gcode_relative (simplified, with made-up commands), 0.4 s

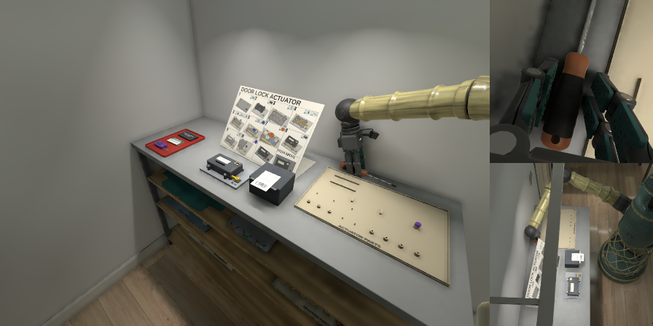R 715 -568 26, -29 -25 -92, -65 76 0, 41. Base. Camera 138 -16 490, 82 -14 -55, -17 -98 0

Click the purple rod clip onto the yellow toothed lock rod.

G91 G1 X0.1 Y0.8 Z45.1
